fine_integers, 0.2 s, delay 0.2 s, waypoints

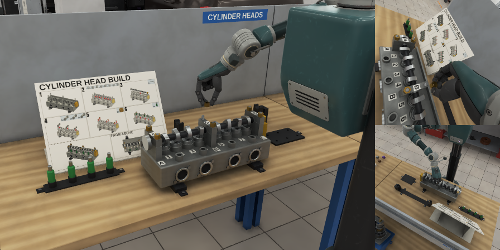R 509 33 221, 0 1 -100, 70 71 1, 8, tips 15 34 124, 24 61 125, 6 54 126, -10 43 56, -22 42 51. Base. Camera -424 635 640, 79 -45 -42, -48 -88 3
50896,3285,22134,-11924,-29045,-127,805,1481,3450,12410,2382,6119,12534,590,5391,12551,-992,4279,5571,-2209,4201,5083,0,0,0

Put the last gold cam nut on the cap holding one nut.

50826,4730,20533,-11925,-29046,-157,0,1548,4193,12206,2276,5496,12310,587,5169,12502,-1004,4277,5558,-2118,4087,5204,-2,-6,-2
